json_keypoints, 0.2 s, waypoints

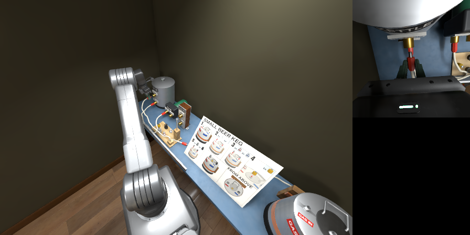R 765 -236 906, 4 -19 -98, -98 -22 0, 19. Base. Camera -96 -40 1528, 61 -34 -72, -48 -88 0
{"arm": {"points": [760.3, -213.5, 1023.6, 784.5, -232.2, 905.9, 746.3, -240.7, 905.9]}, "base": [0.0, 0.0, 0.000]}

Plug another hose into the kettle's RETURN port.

{"arm": {"points": [764.7, -225.0, 1023.3, 779.1, -246.5, 905.7, 759.3, -250.9, 905.9]}, "base": [-0.2, 0.1, 0.000]}
